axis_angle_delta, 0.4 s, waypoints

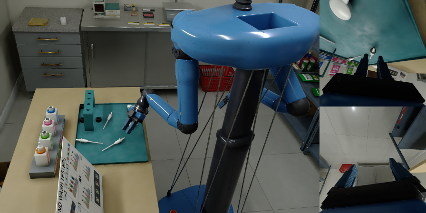R 211 -215 129, 52 0 -85, 0 100 0, 94. L 268 407 69, -19 63 -75, -96 -29 0, 28. Base. Camera -945 868 1160, 72 -39 -58, -43 -90 7

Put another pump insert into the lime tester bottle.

right position: 0.0 0.0 0.0
left position: -0.5 1.6 -4.3; rotation: -0.58 -0.81 -0.01 0.5
base: 0.0 0.0 0.0
